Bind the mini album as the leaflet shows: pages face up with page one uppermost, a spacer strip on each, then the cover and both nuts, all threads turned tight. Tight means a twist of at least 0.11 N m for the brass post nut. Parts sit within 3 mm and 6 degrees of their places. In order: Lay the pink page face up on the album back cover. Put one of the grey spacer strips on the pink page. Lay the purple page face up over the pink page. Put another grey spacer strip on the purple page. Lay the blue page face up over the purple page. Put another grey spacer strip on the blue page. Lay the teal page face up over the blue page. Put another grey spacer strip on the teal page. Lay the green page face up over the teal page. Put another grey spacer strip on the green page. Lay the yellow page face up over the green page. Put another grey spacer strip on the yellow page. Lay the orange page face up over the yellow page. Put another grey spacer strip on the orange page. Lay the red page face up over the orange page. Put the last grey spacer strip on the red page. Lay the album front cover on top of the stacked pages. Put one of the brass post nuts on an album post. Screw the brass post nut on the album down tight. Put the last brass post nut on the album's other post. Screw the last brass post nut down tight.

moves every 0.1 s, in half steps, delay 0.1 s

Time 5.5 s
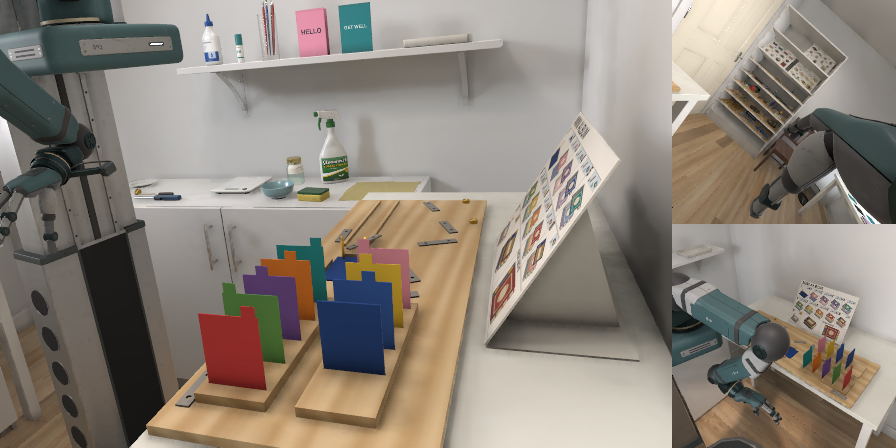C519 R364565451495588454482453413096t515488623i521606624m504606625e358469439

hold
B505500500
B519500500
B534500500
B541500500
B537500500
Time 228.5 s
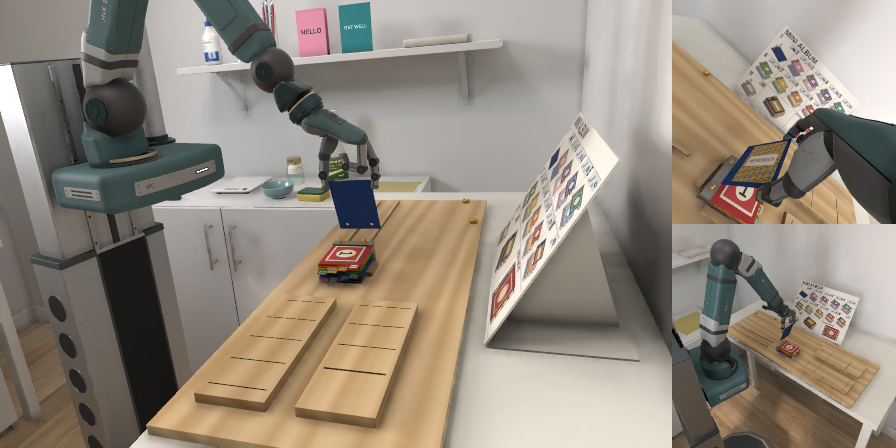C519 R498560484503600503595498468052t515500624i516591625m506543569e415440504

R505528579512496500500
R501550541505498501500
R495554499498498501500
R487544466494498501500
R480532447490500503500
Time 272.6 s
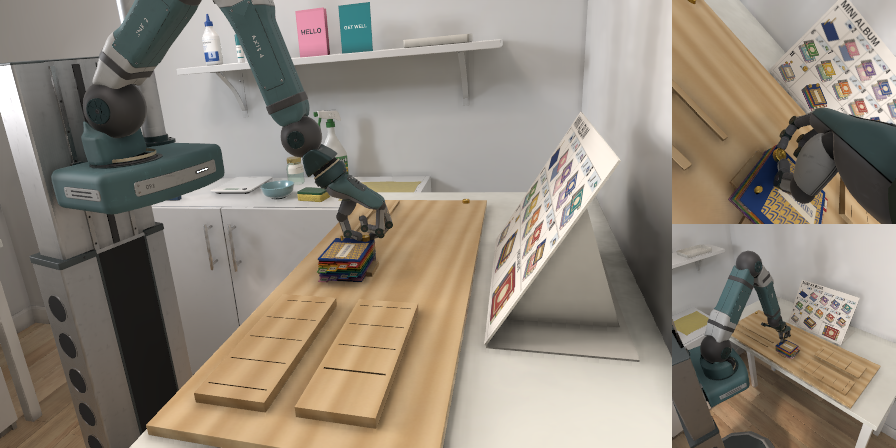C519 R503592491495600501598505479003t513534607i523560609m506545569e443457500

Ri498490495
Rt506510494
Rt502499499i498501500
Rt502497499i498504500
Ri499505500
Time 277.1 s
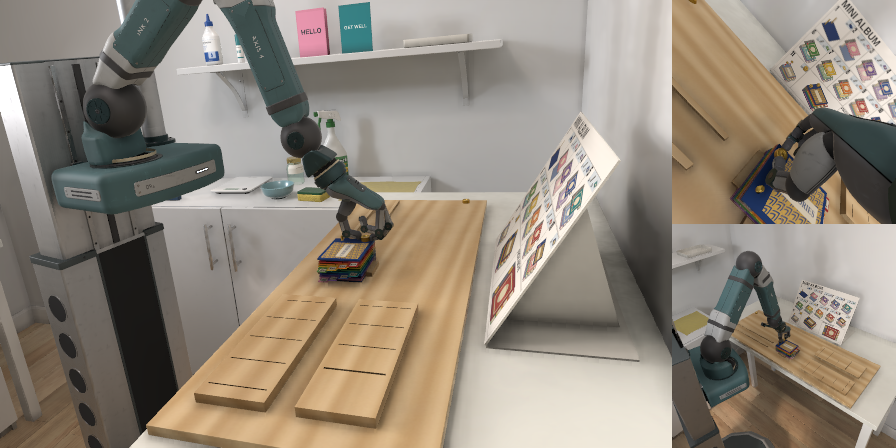C519 R503592491495600501598505479009t520530606i518564608m506545569e443457500

Rt490501500i509499500
Rt487502500i511496500
Rt491503500i507495500
Rt498506499i501493498
Rt505510498i496490497
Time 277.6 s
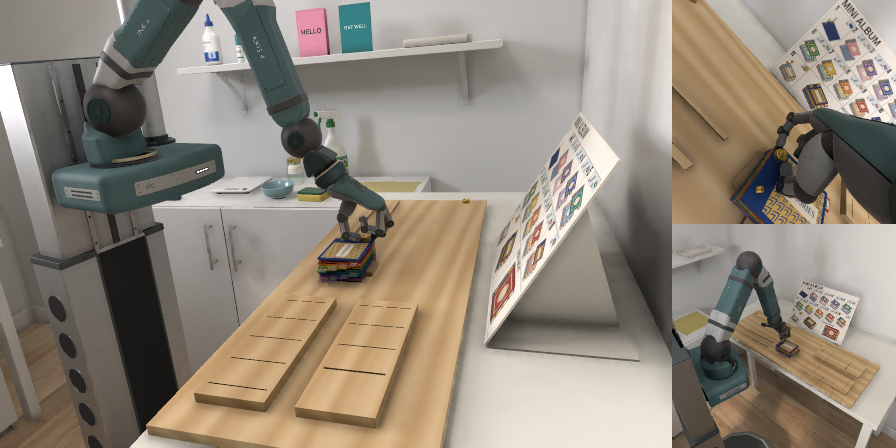C519 R503592491495600501598505479005t507533606i529560608m506545569e443457500

Rt507511497i494489496
Rt508507498i495492496
Rt508507497i494492495
hold
Rt508508495i494492494
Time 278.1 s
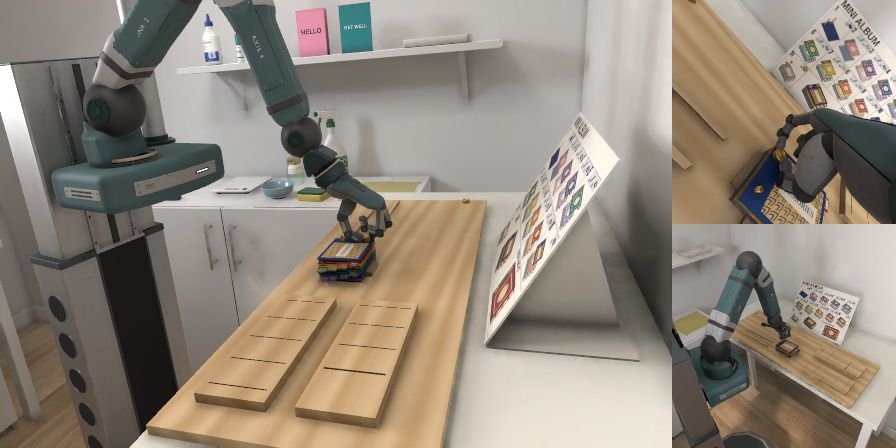C519 R503592491495600501598505479002t510535607i526558609m506545569e443457500

Rt509509495
Rt509509494i496491494
Rt509510494i497491494
hold
Rt506511494i499490495
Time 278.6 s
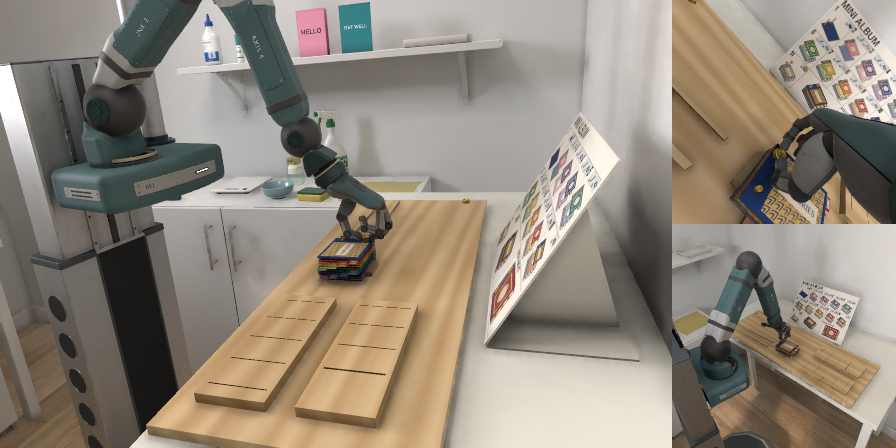C519 R503592491495600501598505479004t517533607i520560609m506545569e443457500

Rt503499499i498501500
Rt502498499i498504500
Rt501497500i499505500
Rt497498500i502503500
Rt492500500i507500500
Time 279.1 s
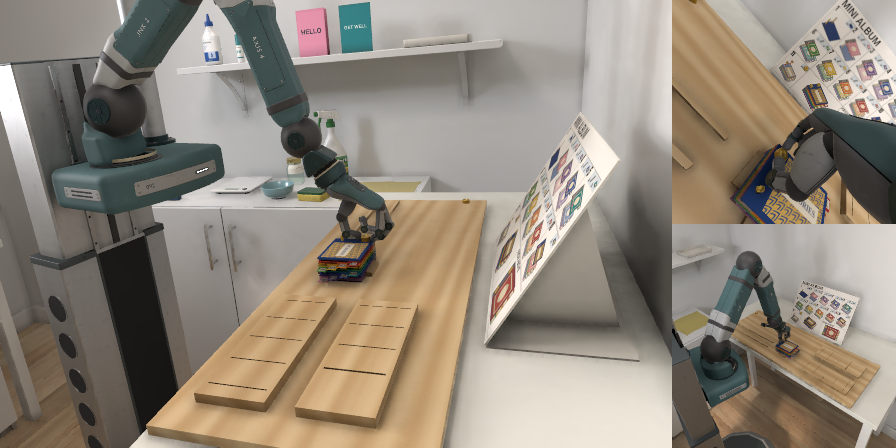C519 R503592491495600501598505479009t520530606i518564609m506545569e443457500

Rt488502500i511497500
Rt489503500i509496500
Rt495504500i504494499
Rt502508498i498491497
Rt507511497i494489496
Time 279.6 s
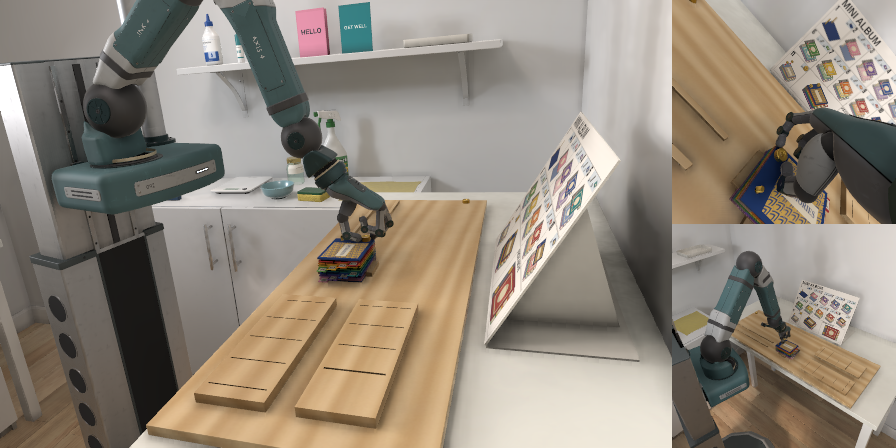C519 R503592491495600501598505479003t507534606i529559608m506545569e443457500

Rt508508498i494491496
hold
Rt508507497
Rt508508495i495492494
Rt509508495
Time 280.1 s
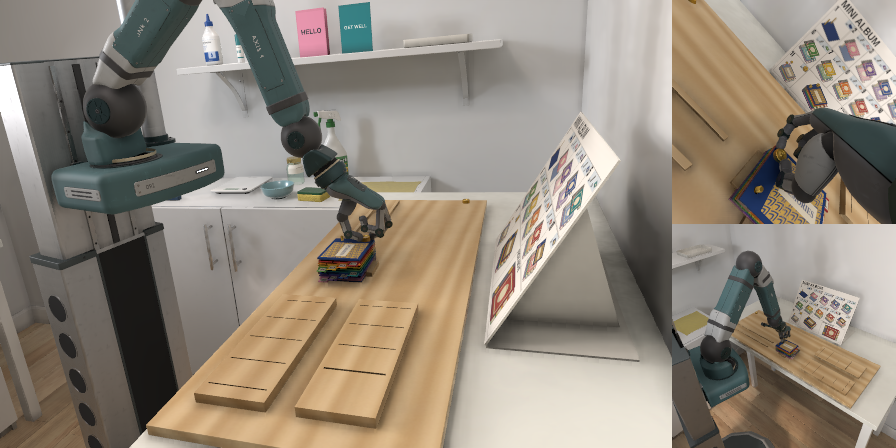C519 R503592491495600501598505479002t510535607i526558609m506545569e443457500

Rt510509495i495491494
hold
Rt509510494i496490494
Rt508510494
Rt505499499i498500499
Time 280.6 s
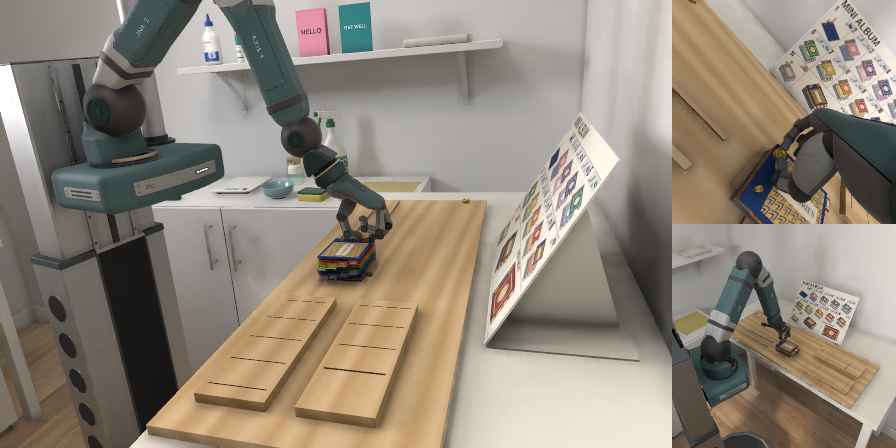C519 R503592491495600501598505479004t517533607i519560609m506545569e443457500

Ri500503500
Rt502497500i499505500
Rt499498500i500504500
Rt494499500i505501500
Rt489501500i510498500
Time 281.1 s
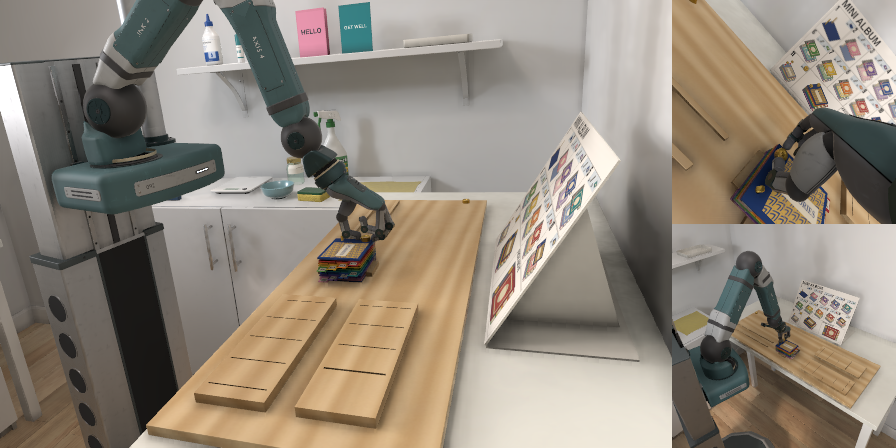C519 R503592491495600501598505479009t519530606i518565609m506545569e443457500

Rt488502500i511496500
Rt492504499i506495499
Rt500507499i500493498
Rt506510497i495490496
Rt508511497i494489496
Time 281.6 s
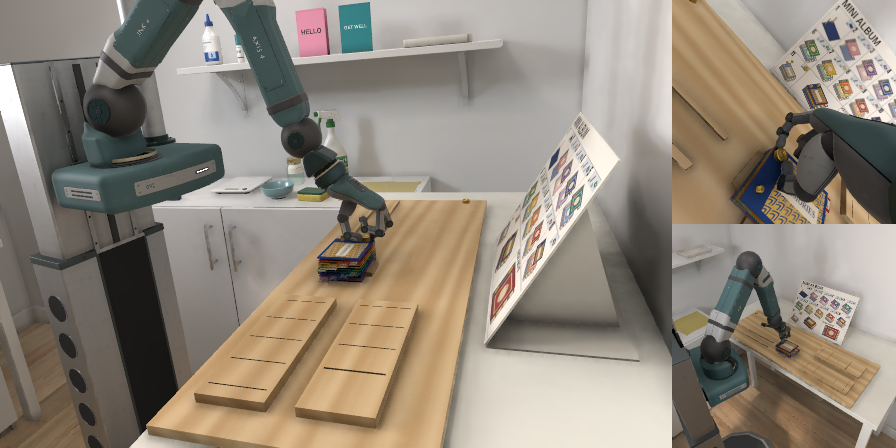C519 R503592491495600501598505479000t508536606i528558607m506545569e443457500

Rt508507497i495492496
Ri494492495
Rt509507496
Ri494492494
Rt509508495
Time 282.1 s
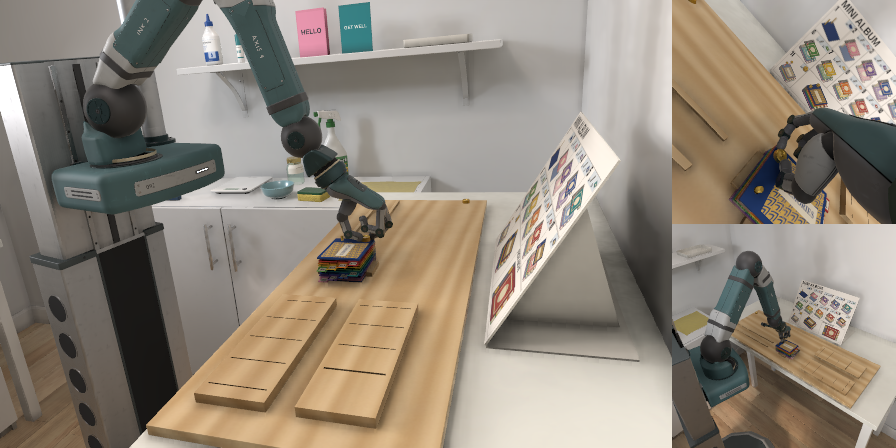C519 R503592491495600501598505479002t511535607i526558609m506545569e443457500

Rt509509494
Rt509510494i497491494
Ri497490495
Rt508510494
Rt505499499i499501500
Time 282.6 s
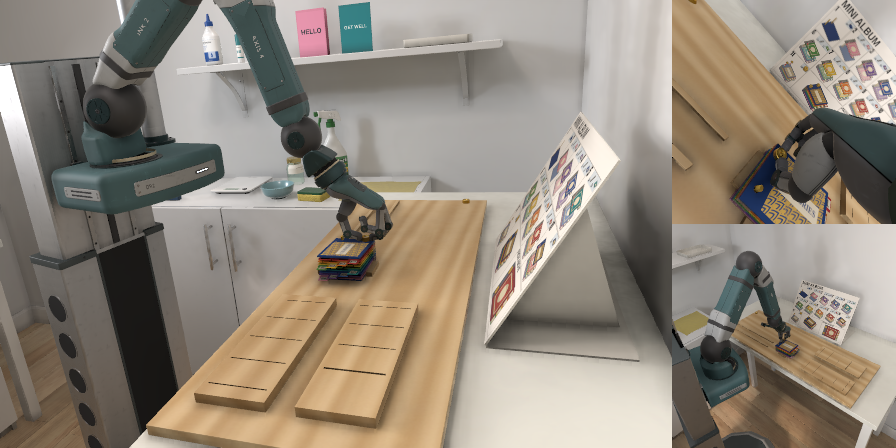C519 R503592491495600501598505479004t517533607i518560608m506545569e443457500

Rt504497499i499505500
hold
Rt497498500i503503500
Rt491500500i509499500
Rt487502501i511496500
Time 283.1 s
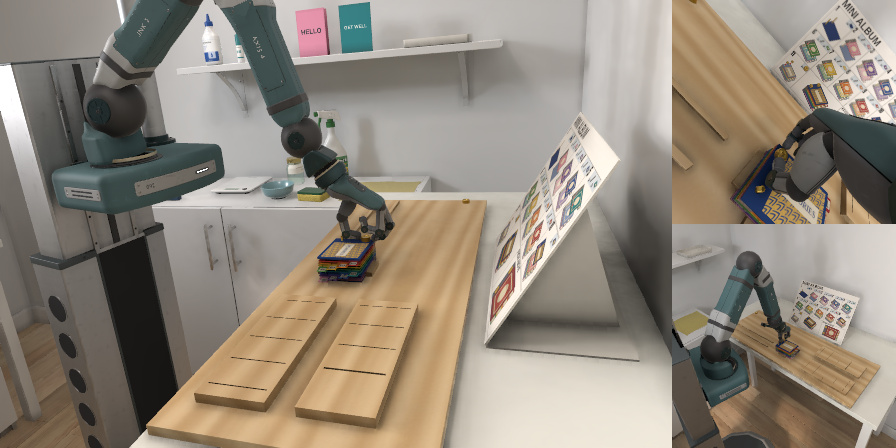C519 R503592491495600501598505479009t518530606i520565608m506545569e443457500

Rt490503500
Rt496505500i502494499
Rt503509498i497491497
Rt507511497i494489496
Rt508507497
